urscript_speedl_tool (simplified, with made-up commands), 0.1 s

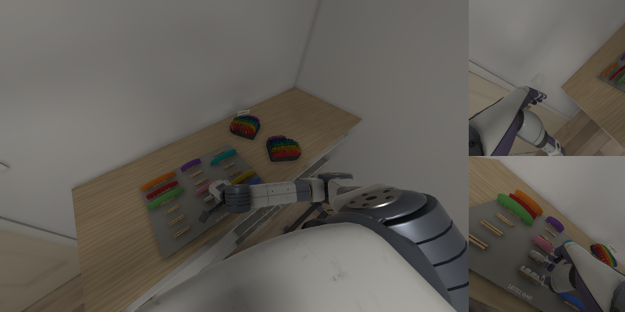R -63 602 263, 0 100 0, -58 0 82, 13, tips 15 38 125, 21 66 125, 4 66 125, -10 41 67, -21 38 63. L -596 199 -29, 0 100 0, 44 0 -90, 96, tips 15 12 123, 21 -106 124, 4 -106 125, -13 -107 122, -28 -104 102. Base. Head -26 50. Camera 688, 0 77 64, 100 0 0

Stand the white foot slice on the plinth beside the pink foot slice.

right: speedl(in_tool([0.004, 0.002, 0.070, 0.00, 0.00, 0.00]), a=5)
right: rq_move(220)
right: set_thumb([0.000, 0.000, 0.000])
right: set_index([0.000, 0.000, 0.000])
right: set_middle([0.000, 0.000, 0.000])
right: set_ring([0.000, 0.000, 0.000])
right: set_little([0.000, 0.000, 0.000])
left: speedl(in_tool([0.000, 0.000, 0.000, 0.00, 0.00, 0.00]), a=5)
left: rq_move(0)
left: set_thumb([0.000, 0.000, 0.000])
left: set_index([0.000, 0.000, 0.000])
left: set_middle([0.000, 0.000, 0.000])
left: set_ring([0.000, 0.000, 0.000])
left: set_little([0.000, 0.000, 0.000])
set_base([0.000, 0.000, 0.00])
set_head([0.00, 0.00])
